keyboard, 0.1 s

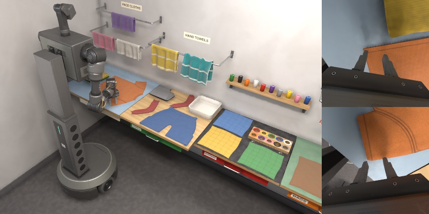R -378 1297 1786, 0 100 0, 88 0 48, 40. L -594 1290 2064, 0 100 4, 84 -2 54, 40. Base. Camera 2112, 2 60 80, 100 -3 0

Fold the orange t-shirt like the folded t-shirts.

R> a1 f1 w3 q4 L> f2 q3
